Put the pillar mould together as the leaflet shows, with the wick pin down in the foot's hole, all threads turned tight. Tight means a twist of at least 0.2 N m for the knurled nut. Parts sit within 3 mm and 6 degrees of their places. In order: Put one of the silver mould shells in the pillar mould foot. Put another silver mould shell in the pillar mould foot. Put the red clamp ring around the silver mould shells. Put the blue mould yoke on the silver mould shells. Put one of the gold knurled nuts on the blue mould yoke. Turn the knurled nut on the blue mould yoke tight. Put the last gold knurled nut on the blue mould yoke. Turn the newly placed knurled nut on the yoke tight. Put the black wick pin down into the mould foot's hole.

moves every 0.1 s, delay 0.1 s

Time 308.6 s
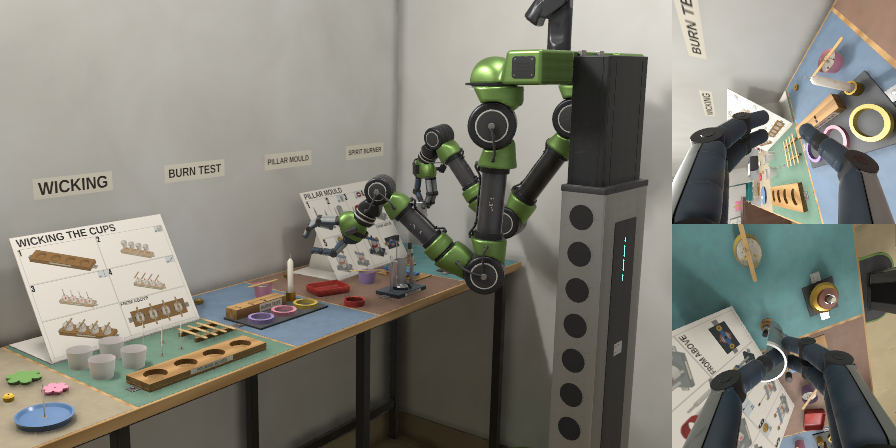C511 R574606882501600497556497417000t500494644i512506646m488507646e634612839 L484611760408535516536593500033t500525646i512475647m488476647e596626735

R487496428500485502500 L547512432450528496500
R487495428500485503500 L550528439452527488500
R487496428500485503500 L552539445455527480500
R487496428500485502500 L555544449458528474500
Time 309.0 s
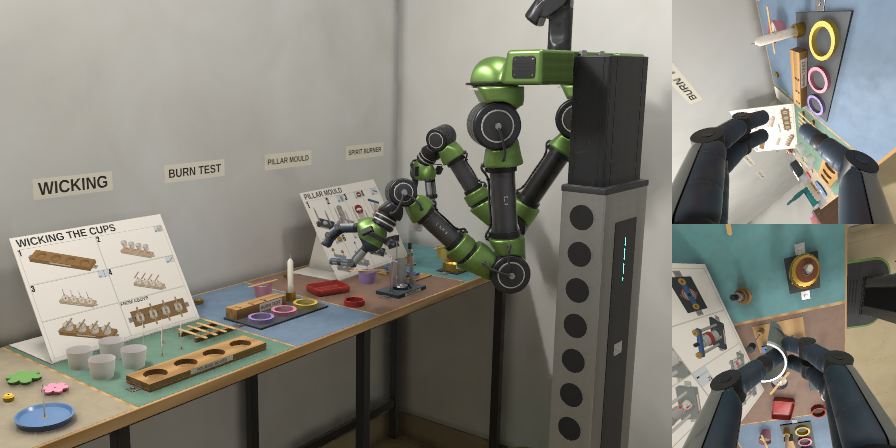C511 R569605859499600499569499428000t500494644i512506646m488507646e634615829 L498615738415548523528577442033t500525646i512475647m488476647e610625735

R488496429500485502500 L558542452461530470500
R488496429500485501500 L560538454463532467500
R488495429499486501500 L558528455465533465500
R487495428499487500500 L554519458468534464500
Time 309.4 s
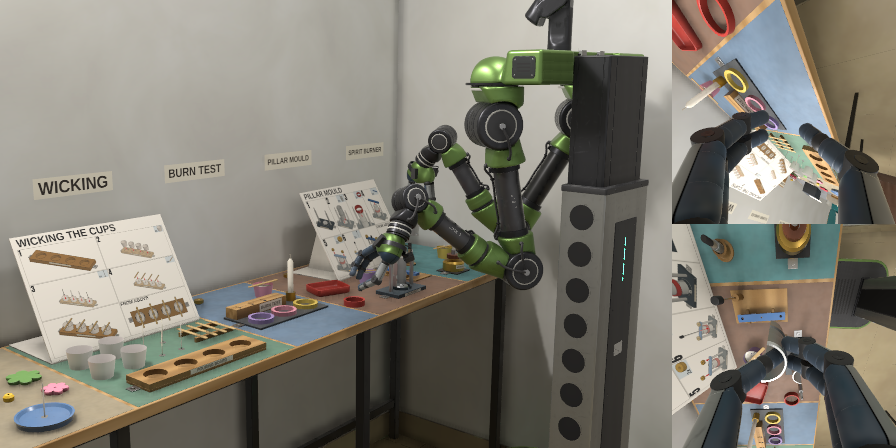C511 R564604836498600499580501440000t500494644i512506646m488507646e633616820 L517629723443580519519536409033t500525646i512475647m488476647e618624738

R487496428499488500500 L541518463473533464500
R487499429499489500500 L528521470478530464500
R489507436499490500500 L514524479485524469500
R490518445499492499500 L505522486490518476500
